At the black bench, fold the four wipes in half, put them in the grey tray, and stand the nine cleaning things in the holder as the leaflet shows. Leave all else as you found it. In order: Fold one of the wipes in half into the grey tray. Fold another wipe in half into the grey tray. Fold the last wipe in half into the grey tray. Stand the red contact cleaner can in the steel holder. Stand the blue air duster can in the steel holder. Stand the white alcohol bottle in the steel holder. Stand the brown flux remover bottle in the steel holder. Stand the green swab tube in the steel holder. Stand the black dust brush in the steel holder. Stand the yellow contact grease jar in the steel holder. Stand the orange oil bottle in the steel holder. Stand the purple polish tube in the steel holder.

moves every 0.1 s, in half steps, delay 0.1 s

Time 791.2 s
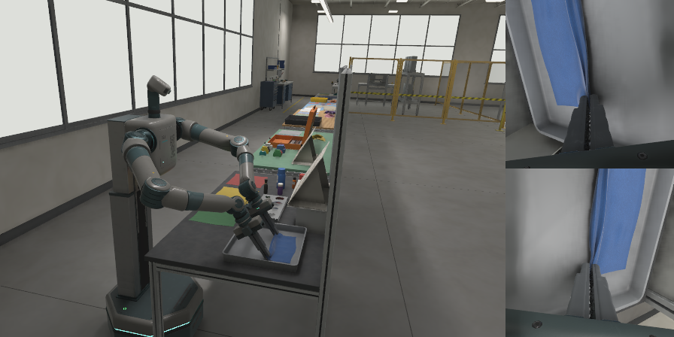C518 R522708594556582486579442479003e409629572 L536709646556582486421557520003e484620734

hold
hold
hold
L497496501
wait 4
R504494500497498501523 L504490502501500498523
R507488499 L506484501501498498500
R506486501 L504484502
R497490503 L497490503
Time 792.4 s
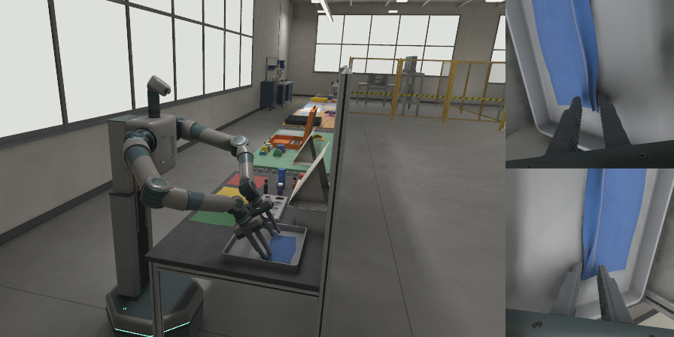C518 R523708594556582486579442480026e409629572 L536708646556582486421558521026e484619733

R484490506 L483492508
R472490509 L472492509
R459484512 L459486512
R451476515 L451478515
R444460516 L444462516
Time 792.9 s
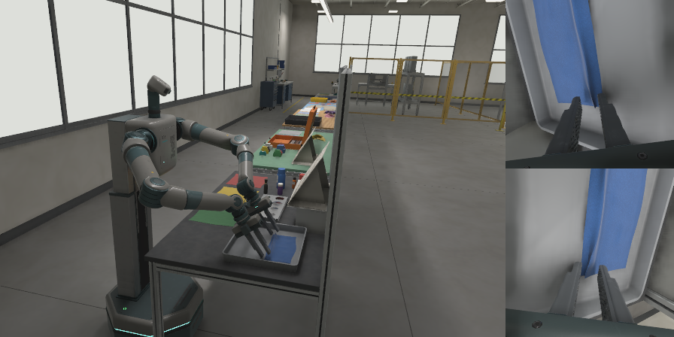C518 R520707594556582485579442480026e407628571 L533706647556582486421558520026e485617734

R442446517 L440446516
R444430516 L444430516
R450424517 L449426516
R458428514 L458428514
R466438511 L466438511
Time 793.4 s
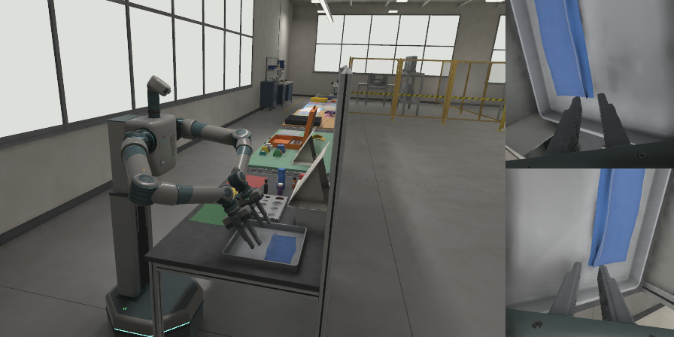C518 R510696597556581485579442480026e399624566 L522696649556581486421558520026e487609738

R479458508 L479458508
hold
hold
hold
hold
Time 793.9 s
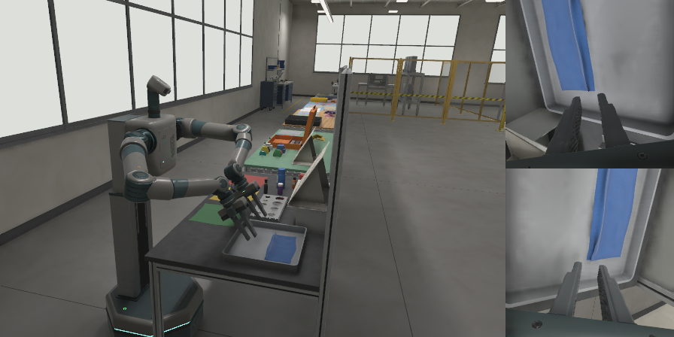C518 R505689598556582485579442480026e396620565 L518689651556582486421558520026e488604740

R491496509501500503500 L491498511499500502500
R485494519501500503503e504492500 L485498519498500504503
R472494531502500505500 L474498532499500506500
R465496543503500508503 L466498541500500509500e511488529
R454498554503500512500 L455498554503500512500
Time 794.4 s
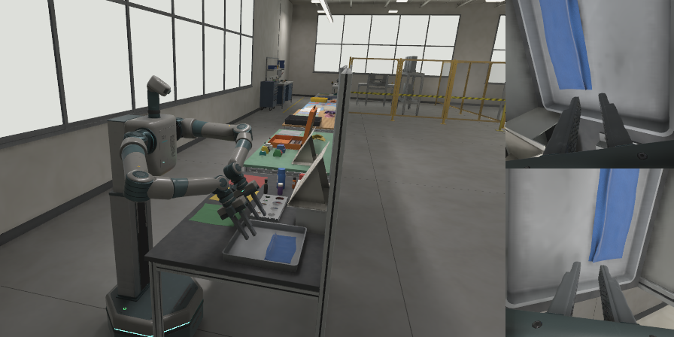C518 R504688600555582486580443480029e396619565 L517689652555582486420557520029e489603742

R446498565502500514503 L448498566505500513504
R436498578503500517500 L437500581506502516500
R428498590504500520500 L429500593504502520500
R425498598505500522500 L426500600505500522500
R424498599505500522500 L425500602505500522503
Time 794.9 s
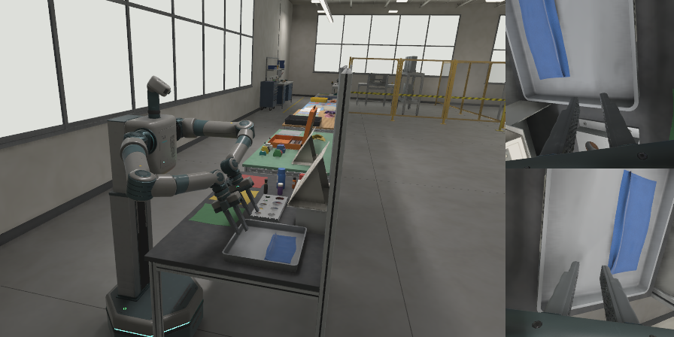C518 R493689613547588488585452479033e398619565 L506689665547587488415549522033e492600752

R425498602505500522500e550496521 L427500603507500523500
R428500601505500522503 L428500605507500523500
R429500604505500522500 L430500606507500523500
R431502607505500522500 L430502609507500523500
R434504611504500524500 L433506612507500523500e507494587
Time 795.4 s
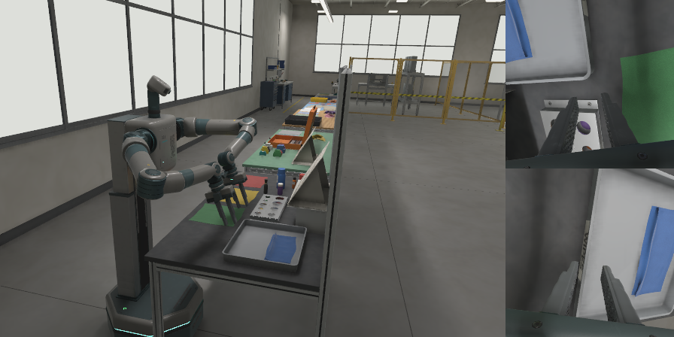C518 R479689632534594491591465477036e408619569 L492689685534594491409535523036e496598768

R436508616506500525500 L434510615507498523500
R437514619506500525500 L436516620506498525500
R438518621506500525500 L435520622506498525500
R439524619506498525500e586528572 L438526621506498525500
R442530617504498524500 L440530618506500525500
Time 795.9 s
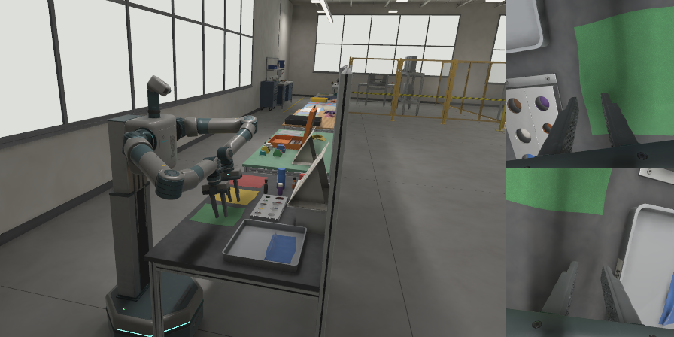C518 R467691655519598495595481476036e423623579 L480691707519598494405520524036e497599786

R445534607505498522500 L445536607507500523500
R450540596504500520500 L450540596506500520500
R455546579504500515500 L455548579504500515500e489532563
R463552562504500511500 L463552562504500511500
R470556546503500508500 L468558547503500508500
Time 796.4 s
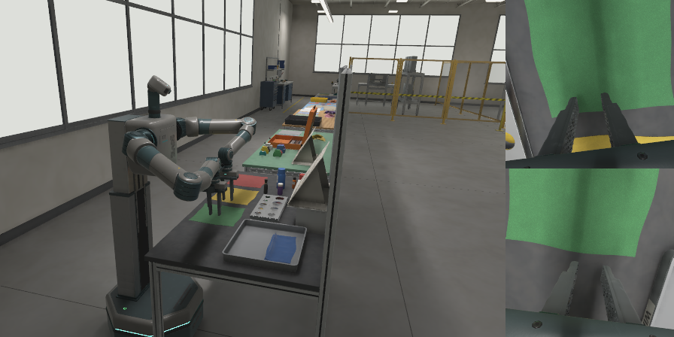C518 R457698675504600498597496476036e437630593 L470698728505600498403505524036e494604804

R476558533 L476558533
R481552522502500505500 L482552525502500505500
R486542516 L488542517
R491524509 L491526509
R493512506 L494512504
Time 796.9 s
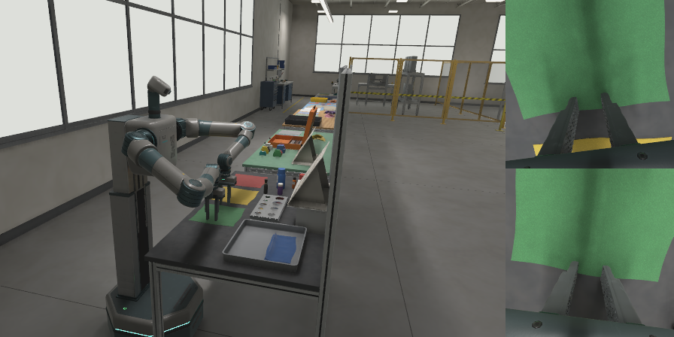C518 R452709682500600500597500476036e439639599 L465709735500600500403500524036e493612809

hold
hold
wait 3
R499500497
L499500497
hold
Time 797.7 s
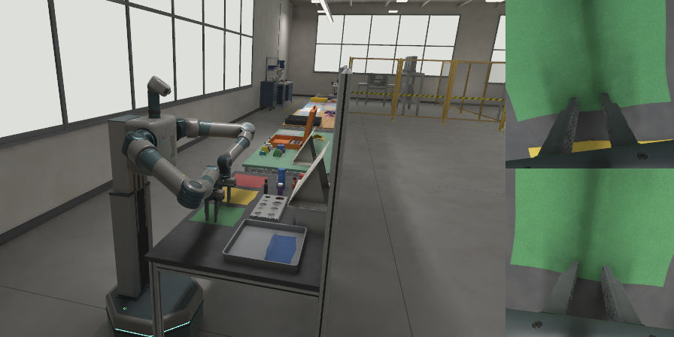C518 R452710683499600500597501476036e439641599 L465711735500600500403500524036e493613809

hold
L498498499
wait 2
R500504500501500498500 L497502501500498500500
R499510502 L497506501
R497512501 L497508501
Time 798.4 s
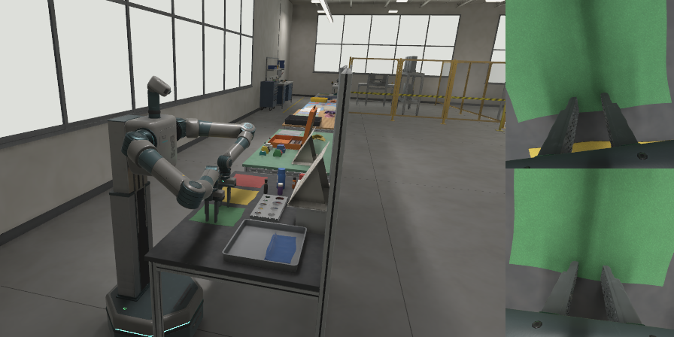C518 R452711682500600500597500476036e438641599 L465711735500600500403500524036e493614809

R497512501 L497508501
hold
hold
L497502501
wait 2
R498504499500500500491 L497502501500500500492
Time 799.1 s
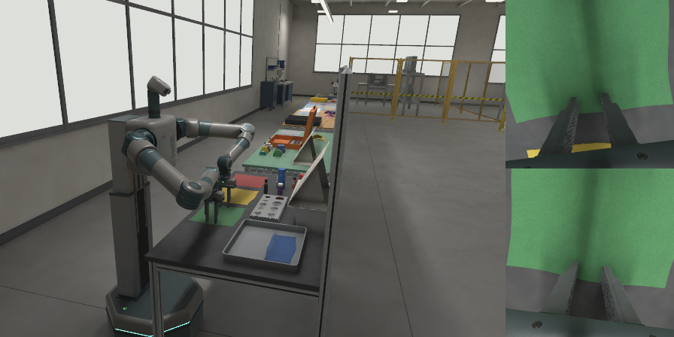C518 R452712682500600500597500476036e438642599 L465712735500600500403500524036e493615809

hold
R498504499500500500503
L497502501500500500503
R498504499500500500497 L498502499500500500496
hold
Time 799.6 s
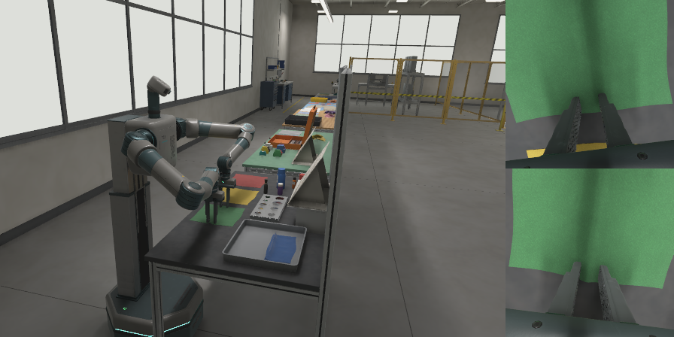C518 R452712682500600500597500476028e438642599 L465712735500600500403500524030e493615809

hold
hold
R498504499500500500493 L499502502500500500494
hold
hold
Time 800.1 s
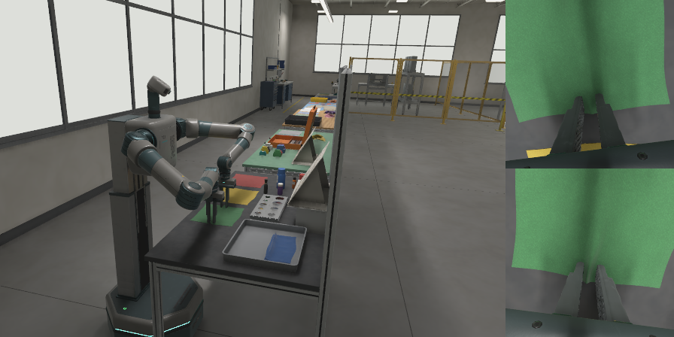C518 R452712682500600500597500476019e438642599 L465712735500600500403500524019e493615809

hold
hold
R498498499 L498498499
R498498499500500500503 L498498499500500500503
hold
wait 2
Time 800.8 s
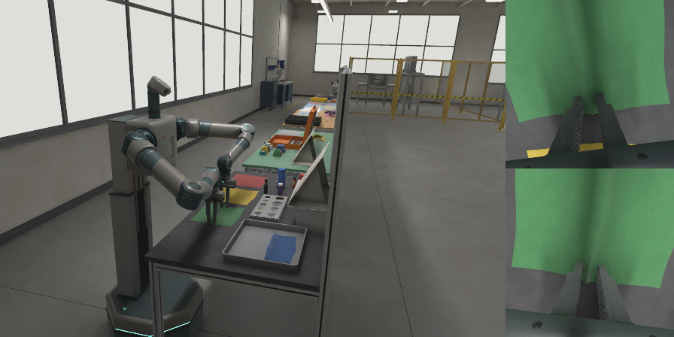C518 R452712682500600500597500476022e438642599 L465712735500600500403500524022e493615809

R497502501 L497502501
R499502502500500500492 L497502501500500500492
hold
L499502502500500500503
R497502501500500500503
R497502501500500500496 L500502500500500500493
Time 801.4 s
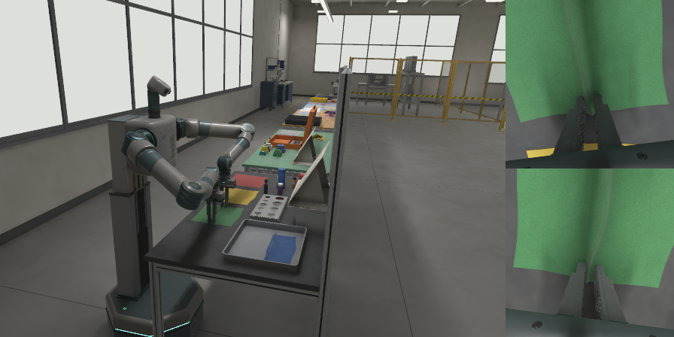C518 R452712682500600500597500476015e438642599 L465712735500600500403500524017e493615809

hold
hold
hold
R498502499500500500497 L497502501500500500497
R498502499500500500497
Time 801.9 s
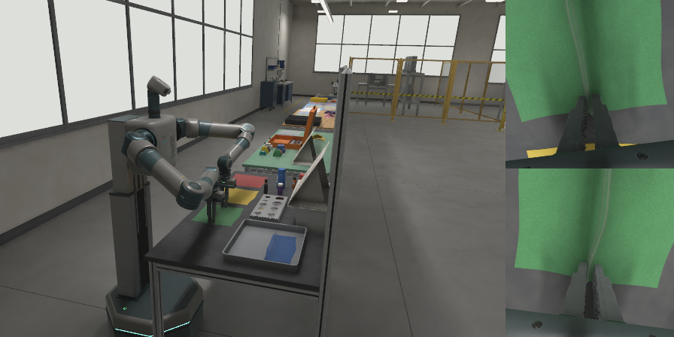C518 R452712682500600500597500476006e438642599 L465712735500600500403500524005e493615809

R500502500500500500495 L497502501500500500495
hold
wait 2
R500494500 L497494501
R500486500 L497484501
R500470500 L499470502
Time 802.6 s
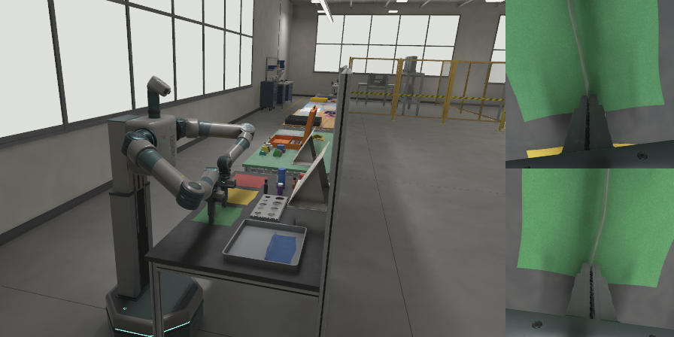C518 R452712682500600500597500476002e438642599 L465712735500600500403500524002e493615809

R498456499 L500456500
R497440501 L498442499
R498430499 L498430499
R498424499e511470496 L500424500e500440504
R498422499500500500500e515450496 L499420502
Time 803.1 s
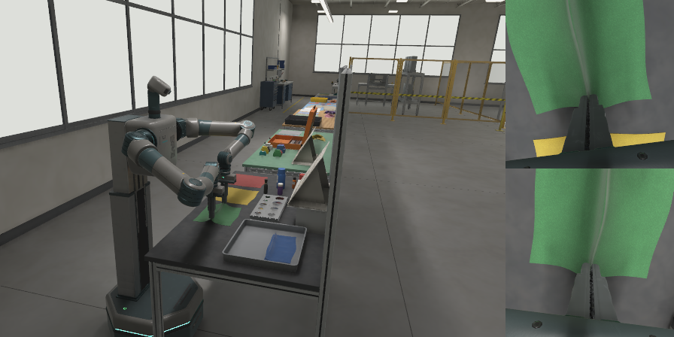C518 R452704682500600500597500476002e440637599 L465704735500600500403500524002e493609810

R499420497 L500420500
R502420496499500497500 L501420498501500498500
R502420495 L502420496
R503420493499500497500 L504420495500500496500
R507420490497500497500 L506420492
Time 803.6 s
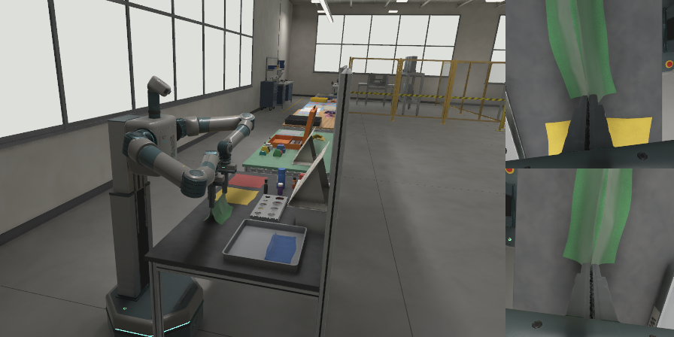C518 R453689682501600500597499476002e442627598 L465689735501600500403501524002e492597811

R507422490498500495500 L507422490500500496500
R507428490 L507428490500500496500e493446497
R505438489498500495500 L507438490500500496500e493448497
R502452490 L504452491500500496500e495460498
R503464493 L503464493
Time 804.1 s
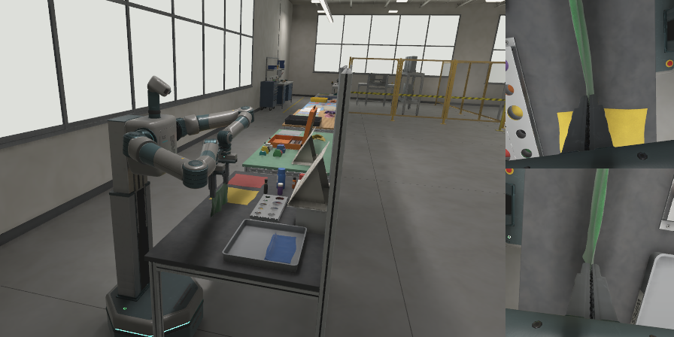C518 R454674680504600499597496476002e444617597 L467674733503600499403504524002e491586811

R502476495 L502476496
hold
R498494499
hold
hold
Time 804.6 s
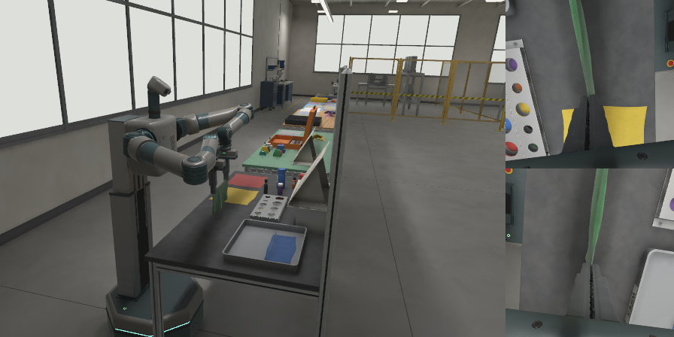C518 R455669679505600499597495476002e443613596 L468669732505600499403505524002e490583811

hold
hold
hold
hold
hold
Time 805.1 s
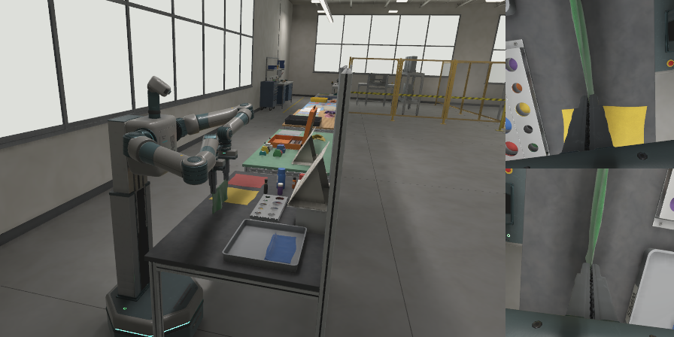C518 R455669679505600499597495476002e444613596 L468669732505600499403505524002e490583811

hold
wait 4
R500498491 L499498493499500497500
R500498480499500497500 L499498482
R502498466 L504498467500500496500
R505498452498500495500 L506498452500500496500
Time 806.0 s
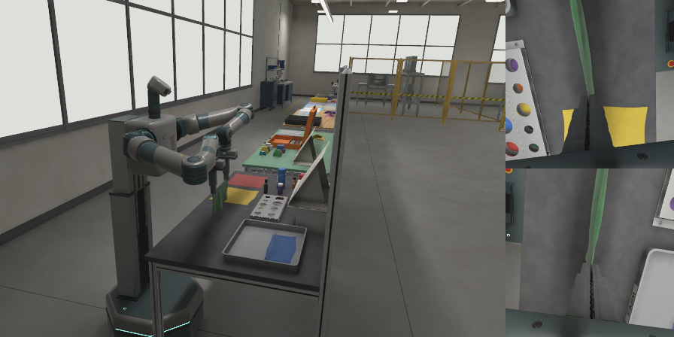C518 R455669678505600499597495476002e443613595 L468669731505600498403505524002e490583810

R509498438498500495500 L510496439499500493500
R514496427497502492500e441492440 L514496427497502492500
R518496413497502492500e428492432 L519496414498502490500
R522496403498502490500e416492429 L524496403498502490500
R530496391496500489500 L532496391497500488500
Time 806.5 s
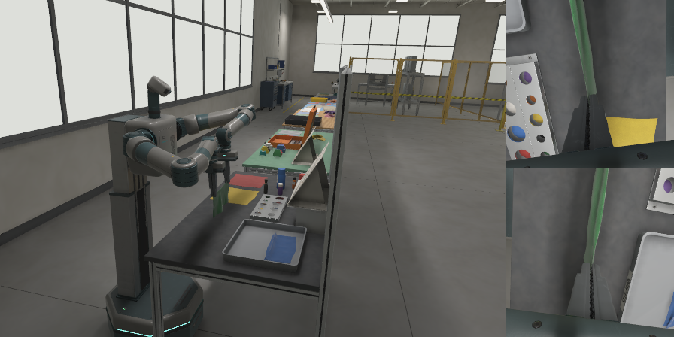C518 R457669666509600498597491476002e433612586 L471669719509600498403509524002e493582798

R536496382497500488500 L538496383495500487500e504498394
R544496379495502487500 L546496380495500487500e502498395
R548498381495502487500 L549498382496502485500
R553498388493502486500 L556498387496502485500
R557498394494500484500 L562498394494502484500
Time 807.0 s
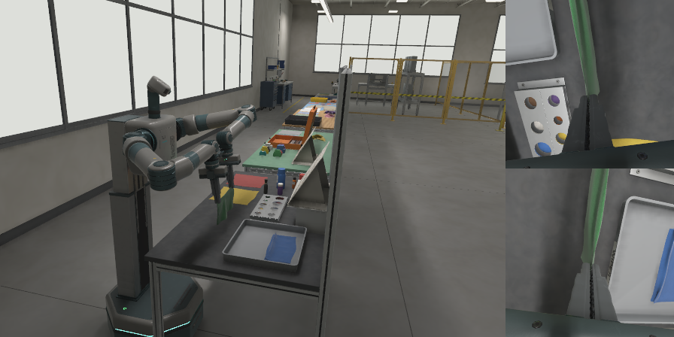C518 R465669644516599496595483475002e414612572 L478669697516599496404517524002e494581777

R563496401494500484500 L567496401494500484500
R567496405494500484500 L571496407494500484500
R573500412496502485500 L575500413494500484500
R578504415496502485500 L579504418494500484500
R583510419497500483500 L586510418495500482500
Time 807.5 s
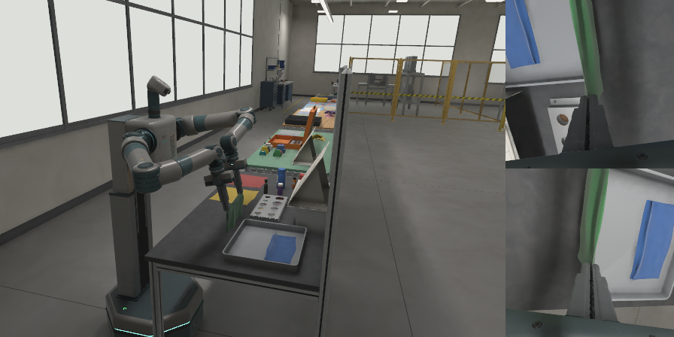C518 R477669624525596493593474476002e403612566 L491669677525597494407526524002e493583762

R589514420495500482500e491506496 L589514420495502482500
R593518422495500482500e502510501 L597520421495502482500e487530432
R598522426495500482500 L599524427495500482500
R599524433494500484500 L601526434495500482500
R595526440494500484500 L595526440494500484500
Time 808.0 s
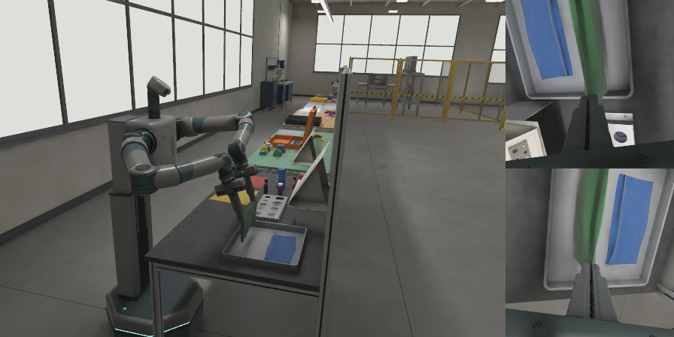C518 R495672608535593492590464476002e401614566 L509672661535593491410536524002e490588749

R587526449495500487500 L589524450496500485500
R578522459495500487500 L580522460495500487500
R567520469496500489500 L570518468497500488500
R557516476496502489500 L560516475
R545510483 L548512482497500492500
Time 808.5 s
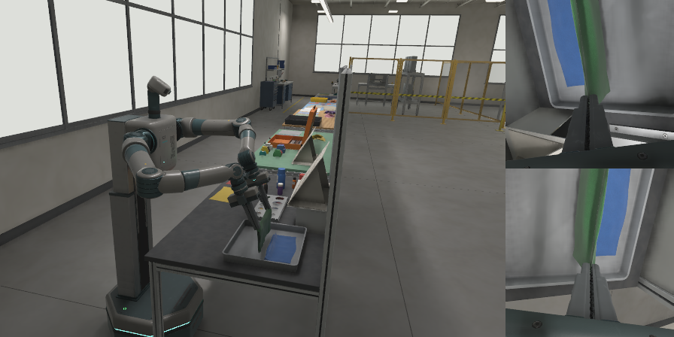C518 R512678597542590489587457478002e406618568 L526678650542590489413544523002e488595740

R534508487499500493500 L536508488
R520504494
R509500500499500497500 L509502500
hold
hold
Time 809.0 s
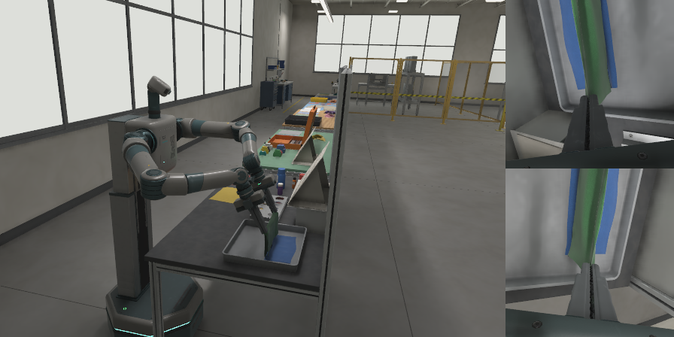C518 R519680594545588488585453478002e409619570 L532680647545588488414547522002e487599737

hold
R499498502
hold
R498498504 L498496504
R498496504
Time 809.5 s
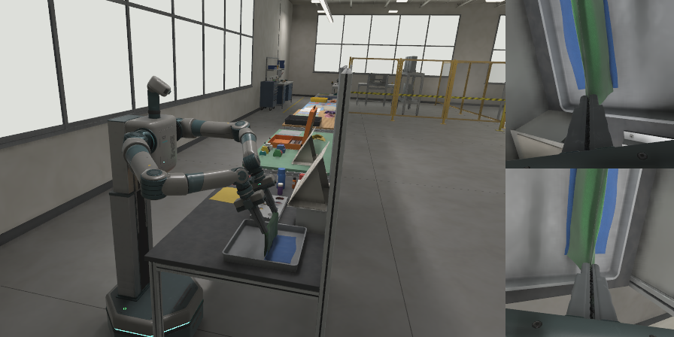C518 R519680594545588488585453478002e409619570 L533680647545588488414547522002e487599737

hold
hold
hold
hold
hold
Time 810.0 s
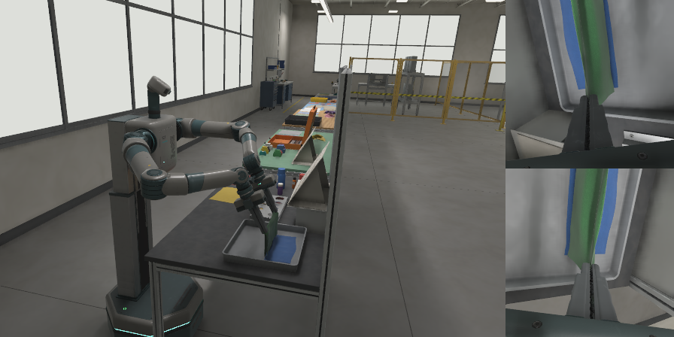C518 R519680594545588488585453478002e409619570 L533680647545588488414547522002e487599737

hold
R496502505 L496502505501500498500
R491508505 L490510507
R481518507 L483518508
R477526507 L476526509
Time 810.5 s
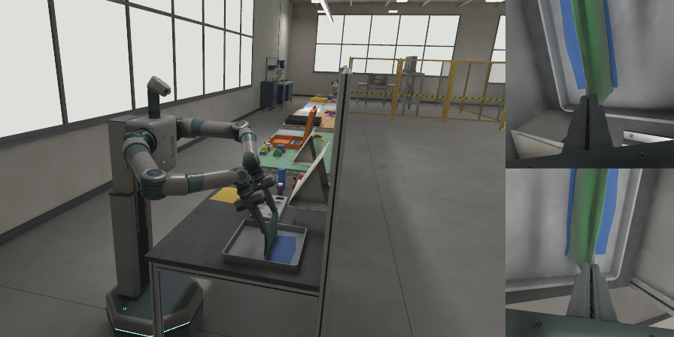C518 R519680594545588488585453478002e409620570 L532680647546588488415547522002e487599737

R469534510 L469534510
R462540511 L464542512
R457546513 L458546514
R454546514 L456548515500502500500
R454546514e474512490 L453548516
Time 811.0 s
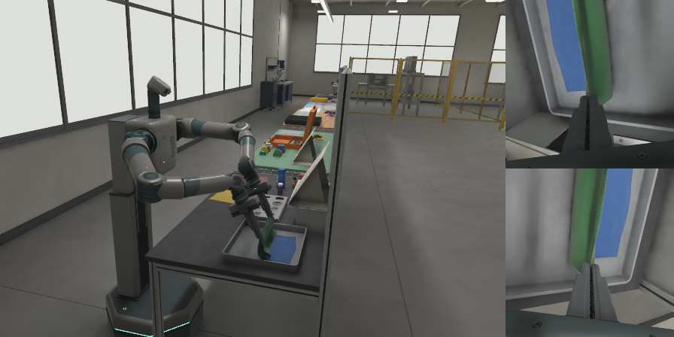C518 R513687596546588488585453478002e405623568 L527687649546588488415547522002e487602738

R454546514 L456546515
R454544514 L454544514
R454544514 L453544516
R449544514 L451544515
R449542514 L451544515e497518497
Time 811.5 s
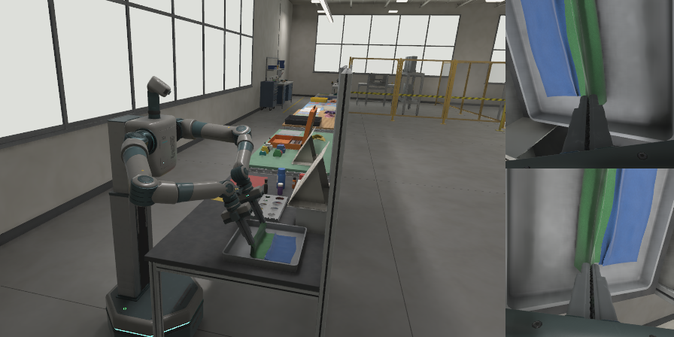C518 R504697598546588488585453478002e399625567 L518697651546588488415547523002e488606739

R449540514 L451542515e497520497
R449538514 L449540516e497520497
R452536513 L451536515
R459530512 L458530514
R466524511 L468524512
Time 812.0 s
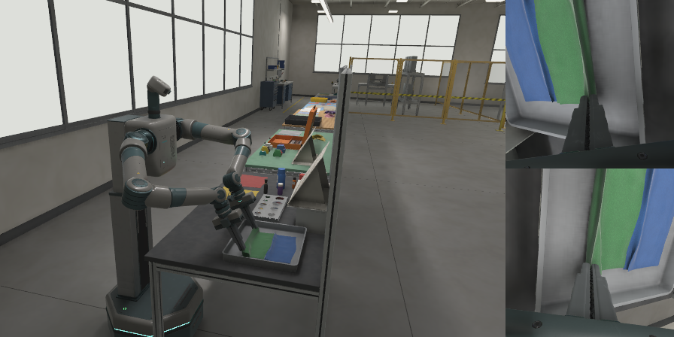C518 R495705601546588488585453478002e393628565 L509705654546588488415547523002e488610739

R474516508 L476518509
R484510506 L484510506
hold
hold
hold
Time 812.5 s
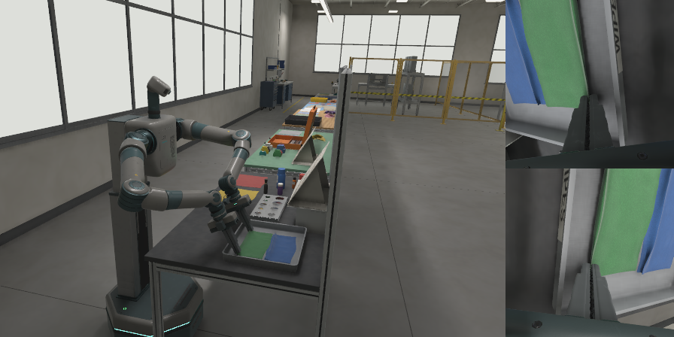C518 R490709602545588488585453478002e390630565 L504709655546588488415547523002e487612738

R497496501
hold
R499496502500500500518 L499496502498500499518
R504492500 L504494502
R509490500 L506490501
R504488502 L504490502
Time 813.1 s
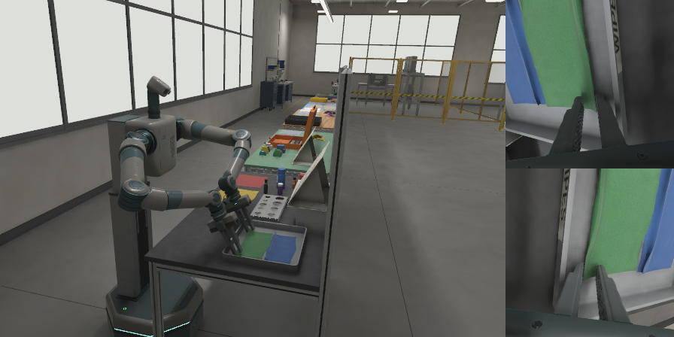C518 R490709602545588488585453477020e390629565 L504709655546588488415548523020e488612738

R496490505 L497492503
R487490505 L487490505
R481486507 L481486507
R477478507 L479476508
R474468508 L476468509
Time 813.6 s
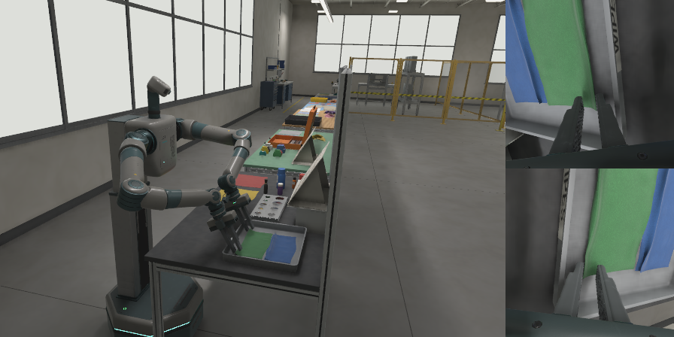C518 R489707602545588488585453477020e390629564 L503707655546588487415548523020e488611739

R472452509 L473454507
R470442508 L469442510
R465434510 L464436512
R462436511 L459436512
R469452510 L469454510
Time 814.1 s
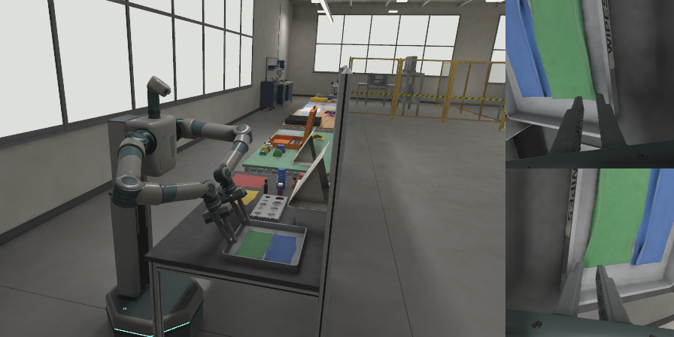C518 R484698603546588488585453477020e386625562 L498698657546588487415548523020e488605740

L481472507
hold
R497496503 L497496503
hold
hold
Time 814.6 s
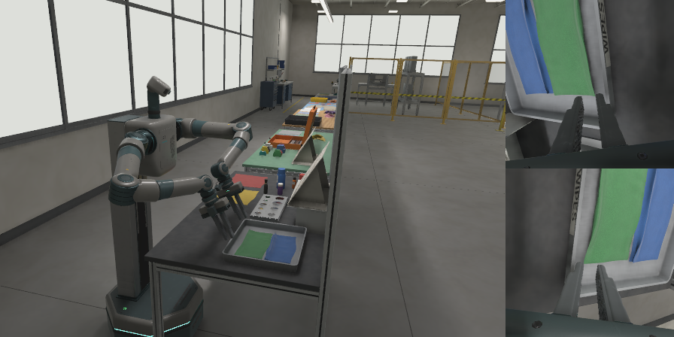C518 R481693604545588488585453477020e383623561 L495693657546588487415548523020e488601741

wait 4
R498496504
hold
hold
R492496512 L493496510501498503500
R486494522501502503503 L485492519502498505503
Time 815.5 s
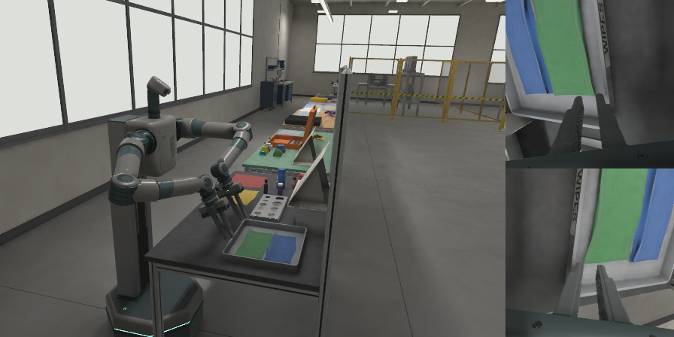C518 R480693604545588488585453477020e383623561 L495693657546588487415548523020e488601740

R474490537501502507500 L473488534502498510500
R466486550503500512503 L464484550503500512503e512484532
R455482565504500515500 L455482565504500515500e515478544
R447480582505500518503 L448480580505500518503e517478554
R442480599506500520500 L441480596506500520500e520478571
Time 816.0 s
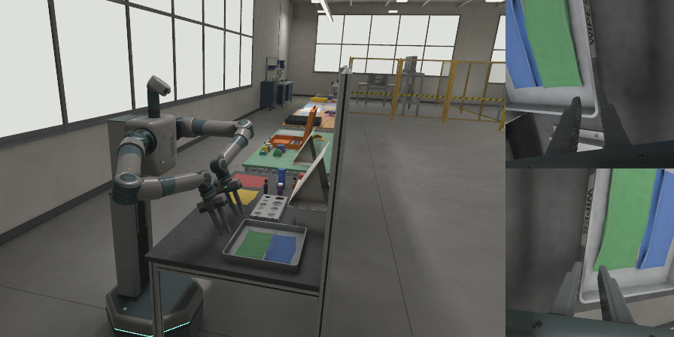C518 R475691613540591490588459476029e385622562 L489691665540591489412541523029e490598745

R441480609505500522500 L441480609507500523500e521480584
R448484619505500522500e593508532 L448486619507500523500e524484597
R457490623503500521503e606514542 L458490626506500520503
R466494627504500520500e615516552 L468494628505500518500
R472498633503500517500e621522562 L474498633505500518500
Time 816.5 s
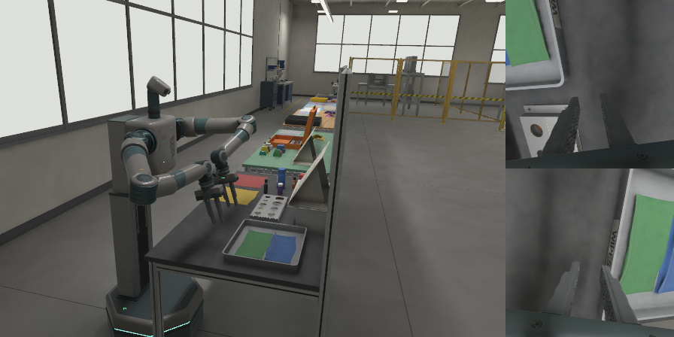C518 R465688634527596493593472475032e400624566 L479688686527596493407528525032e494594762

R480500636504500515500e626524575 L480502636506500516500
R485502638502500514500 L485504638504500515500
R488504642502502514500 L489504640505502513500
R492504643503502512503 L494504644505502513503
R495504645503502512500 L497504646505502513500e479498653
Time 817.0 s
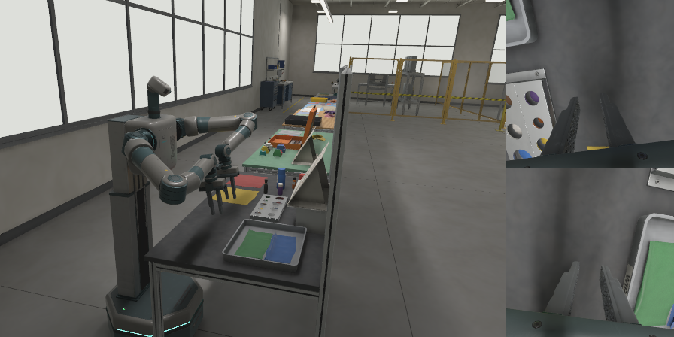C518 R462689661517598495595482474032e424628581 L476689713517598495405518526033e496594787

R497506646504502511500 L500506645504500511500e470498653
R499506647504502511500e604504624 L502508644504502511500e460498655
R502508646505502509500e597488625 L503508642502502510500e449502655
R505506643503502508500e588486626 L505508643504502511500e439504653
R506508641503502508500 L509508640e431506647
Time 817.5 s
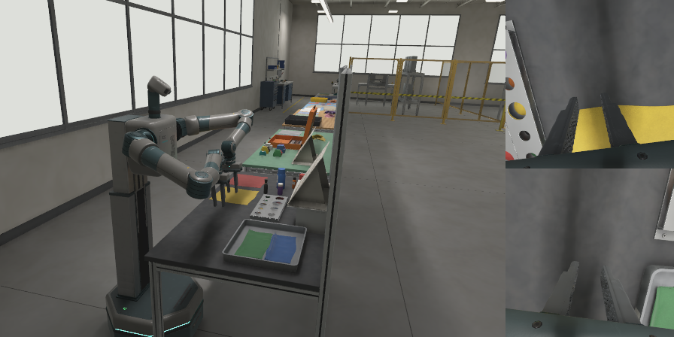C518 R462691689510599497595490472035e446632605 L477690741510599497404510527035e490594817

R509508640503502508500 L511510639503502508500e422508642
R510510641504502506500 L512512642503502508500e411510642
R511514644504502506500 L514514643503502508500e404514634
R512516646504502506500 L515516645504502506500e398514627
R515520645 L518520644504502506500
